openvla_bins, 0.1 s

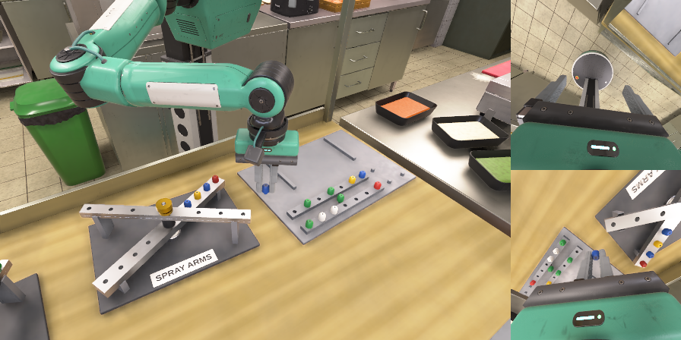R 21 31 613, 0 76 65, -100 -5 6, 14. L 140 -510 905, -1 77 64, -56 53 -64, 110. Base. Camera 549, 1 -76 -65

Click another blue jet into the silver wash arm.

110 130 122 128 128 128 0 128 128 128 128 128 128 255 128 128 128
